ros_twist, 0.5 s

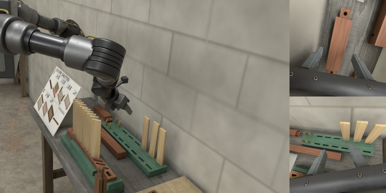R 558 -128 279, 58 41 -71, 58 -82 0, 56. L 583 417 87, 3 -17 -98, -97 -23 1, 72. Base. Camera 214 -1238 790, 34 87 -35, 94 -33 10

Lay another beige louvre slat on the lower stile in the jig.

right_twist: {linear: {x: 0.182, y: 0.062, z: -0.093}, angular: {x: 0.00, y: 0.00, z: -0.60}}
right_gripper: {position: 0.056}
left_twist: {linear: {x: 0.000, y: 0.000, z: 0.000}, angular: {x: 0.00, y: 0.00, z: 0.00}}
left_gripper: {position: 0.072}
cmd_vel: {linear: {x: 0.000, y: 0.000}, angular: {z: 0.000}}
